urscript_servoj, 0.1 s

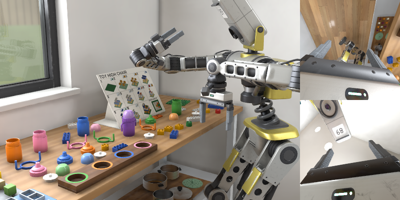R joints 86 14 -73 65 35 114 131, 369 -75 486, -84 1 54, 5 -100 8, 110. L joints 124 77 -115 132 -79 92 -97, 311 290 172, 0 0 -100, 50 -87 0, 110. Torso joints 376. Base. Camera 744 1436 545, -16 -96 -23, -99 17 0
servoj([1.4961, 0.2450, -1.2685, 1.1300, 0.6061, 1.9977, 2.2911]) # right
rq_move(0) # right
servoj([2.1689, 1.3510, -2.0079, 2.3059, -1.3784, 1.6005, -1.6872]) # left
rq_move(0) # left
set_torso([0.376])
set_base([0.000, 0.000, 0.0000])

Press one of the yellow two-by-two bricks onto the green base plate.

servoj([1.5655, 0.2776, -1.3043, 1.1803, 0.3680, 1.9753, 1.9775]) # right
servoj([2.1637, 1.3523, -2.0119, 2.3070, -1.3853, 1.5946, -1.6876]) # left
set_torso([0.379])
set_base([0.000, 0.000, -0.0001])
